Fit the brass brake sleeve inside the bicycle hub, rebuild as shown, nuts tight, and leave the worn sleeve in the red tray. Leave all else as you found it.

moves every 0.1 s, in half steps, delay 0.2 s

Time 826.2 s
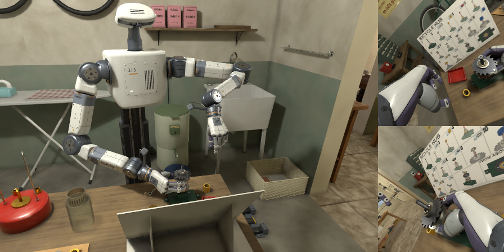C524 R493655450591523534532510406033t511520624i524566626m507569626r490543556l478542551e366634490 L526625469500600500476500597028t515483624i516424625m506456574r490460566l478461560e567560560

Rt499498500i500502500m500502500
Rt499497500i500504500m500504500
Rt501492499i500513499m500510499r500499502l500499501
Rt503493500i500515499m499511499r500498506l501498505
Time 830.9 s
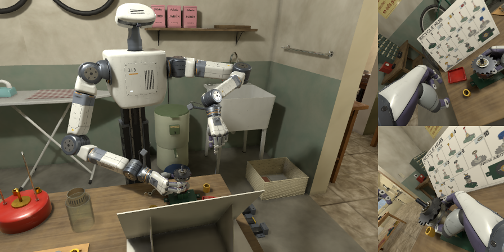C524 R493655450592522532532503405032t513520624i523567625m505568626r490542556l478542551e365633488 L526625469500600500476500597028t515483624i516424625m506456574r490460566l478461560e567560560

hold
R499484502
R499470502
R500458500
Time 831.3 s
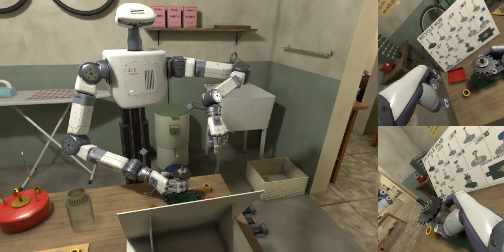C524 R492655450592522532532504405032t514520624i523567625m505568626r490543556l478542551e365633489 L526625469500600500476500597028t515483624i516424625m506456574r490460566l478461560e567560560

R500452500
R500440500
R499432502 L497502498499498502500
R499426502 L484512492496492507500
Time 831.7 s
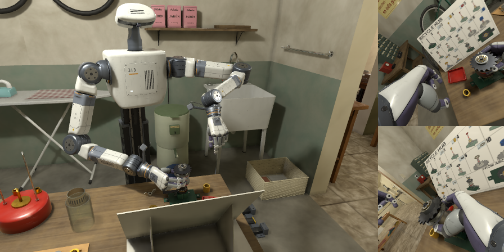C524 R493647451592522532532504405032t514520624i523567625m505568626r490543556l478542551e365634492 L525625469500600500476500597028t515483624i516424625m506456574r490460566l478461560e567560560

R501424503 L465524484493486515500
R501424503 L451534477490480520500
R497426501 L445540471488476523500
R478434494 L440544471486474527500
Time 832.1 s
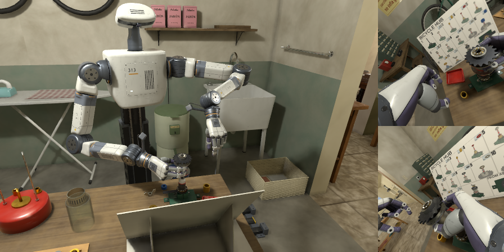C524 R493634451592522532532504405032t514520624i523567625m505568626r490543556l478542551e368636496 L521628467493600497470501595028t515483624i516424625m506456574r490460566l478461560e566564557

R455450489 L440544471486474527500
R430470481 L438544472486474527500e480558464
R415484479t504535489 L439542470487474525500e477558465
R406492473 L440544471487474525500e472564469
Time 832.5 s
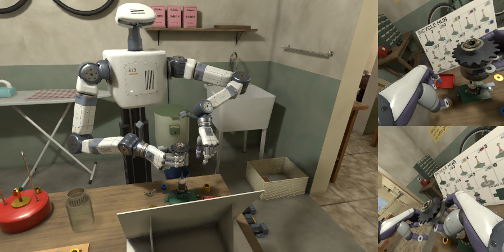C524 R487622449592522532532504405032t515520624i523567625m505568626r490543556l478542551e363634494 L509636461478597486454502589028t515483624i516424625m506456574r490460566l478461560e563575550

R405492475 L444544473485476524500e469566474
R408494475 L457546479490482517500
R408494475 L468542483
R408494475 L479540485
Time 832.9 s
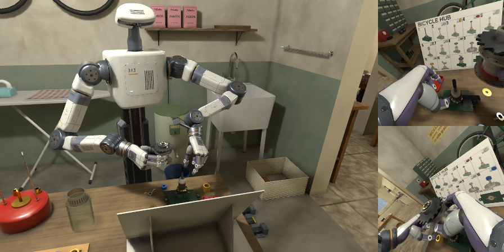C524 R470621445592522532532504405032t513520624i523567625m505568626r490543556l478542551e343625489 L498645454466590474440501580028t515483624i516424625m506456574r490460566l478461560e557587544

R409496477 L482538487
R411494477 L488526493
R419494479
R431494479
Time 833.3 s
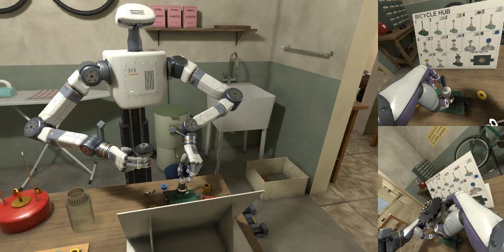C524 R452620440592522532532504405032t513520624i523567625m505568626r490543556l478542551e323604481 L493652451465589472438500578028t515483624i516424625m506456574r490460566l478461560e554593541

R447496484
R470496491
R489496498
Rt506535488m501480490
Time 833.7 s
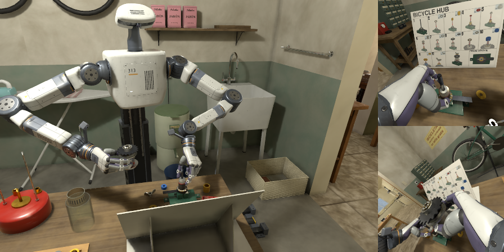C524 R440620436592522532532504405032t513520624i523567625m505568626r490543556l478542551e316580470 L493653451465589472438500579028t515483624i516424625m506456574r490460566l478461560e554593541

hold
hold
hold
hold
